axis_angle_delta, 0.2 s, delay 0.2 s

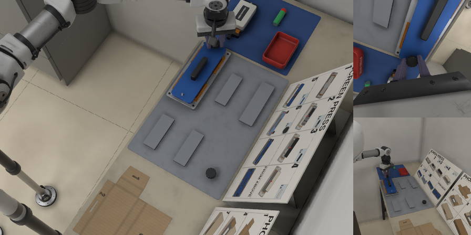R 875 -96 54, 0 0 -100, -85 52 0, 28. Base. Camera 346 -746 1278, 21 38 -90, 81 -59 -6

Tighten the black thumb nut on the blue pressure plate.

position: 0.0 0.0 0.0; rotation: -0.01 0.00 -1.00 51.8; gripper: 1.8
